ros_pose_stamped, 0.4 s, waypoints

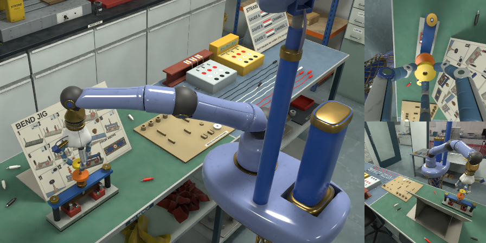R 444 485 207, 1 -1 -100, 94 -35 2, 39, tips 0 -28 146, 24 14 146, -24 14 146. Base. Camera -542 1180 1218, 51 -63 -58, -75 -66 5
pose: {position: {x: 0.4439, y: 0.4853, z: 0.2074}, orientation: {x: 0.820, y: 0.572, z: 0.003, w: 0.008}}
gripper: {position: 0.0391}
thumb: {thumb_x: 0.0000, thumb_y: -0.0276, thumb_z: 0.1459}
index: {index_x: 0.0242, index_y: 0.0138, index_z: 0.1462}
middle: {middle_x: -0.0235, middle_y: 0.0136, middle_z: 0.1465}
base: {forward: 0.0000, left: 0.0000, turn_left: 0.000}

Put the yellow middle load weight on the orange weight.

pose: {position: {x: 0.4434, y: 0.4851, z: 0.1985}, orientation: {x: 0.820, y: 0.572, z: 0.003, w: 0.008}}
gripper: {position: 0.0241}
thumb: {thumb_x: 0.0000, thumb_y: -0.0157, thumb_z: 0.1417}
index: {index_x: 0.0072, index_y: 0.0042, index_z: 0.1387}
middle: {middle_x: -0.0062, middle_y: 0.0042, middle_z: 0.1387}
